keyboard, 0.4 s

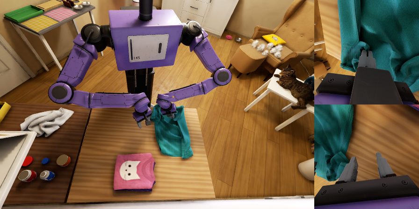R -8 779 386, 10 99 -9, -81 3 -59, 48. L 188 848 486, 42 91 0, -91 42 -2, 2. Base. Camera 883, 8 82 56, 100 -10 0

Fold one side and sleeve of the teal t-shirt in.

L> d13 f1 w4 i1 l3 z18
